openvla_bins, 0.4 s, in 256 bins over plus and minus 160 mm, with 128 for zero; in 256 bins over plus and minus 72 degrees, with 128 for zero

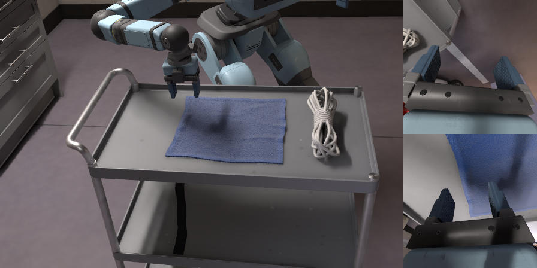R -48 -126 1426, 14 80 58, 98 -1 -21, 60. L 468 -416 1467, 8 80 59, 81 -39 43, 94. Camera 1680, -8 -80 -59

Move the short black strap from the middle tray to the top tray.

123 122 136 128 129 127 162 128 128 128 128 128 128 255
